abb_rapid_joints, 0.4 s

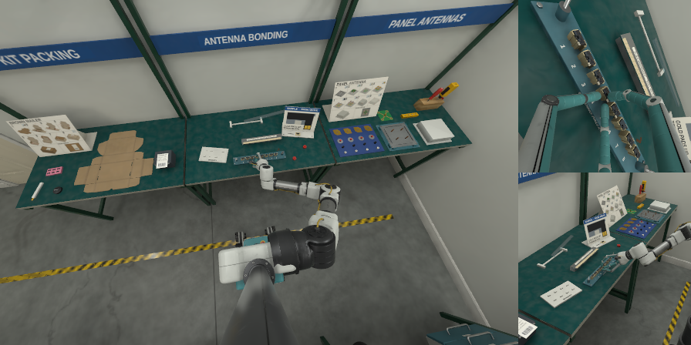R joints 41 37 -82 99 -2 -58 141, 661 -102 39, 74 7 -67, 42 -83 37, 14, tips 0 -14 199, 11 7 199, -12 7 200. Torso joints 458. Base. Camera 38 -17 1161, 41 -6 -91, -16 -99 0
MoveAbsJ [41.2,37.1,-82.4,99.0,-1.9,-57.7,140.9], vmax, fine, tool0;
g_MoveTo 14.3;
Set_thumb [0.0,-14.0,199.3];
Set_index [10.9,6.5,199.3];
Set_middle [-11.9,7.1,200.0];
Set_torso [458.0];
Set_base [0.0,0.0,0.0];

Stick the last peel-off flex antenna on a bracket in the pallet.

MoveAbsJ [41.7,38.3,-82.7,101.0,-2.6,-58.3,141.8], vmax, fine, tool0;
g_MoveTo 15.0;
Set_thumb [0.0,-14.2,199.1];
Set_index [11.9,7.0,199.0];
Set_middle [-11.6,6.7,199.3];
Set_base [0.2,0.0,0.0];
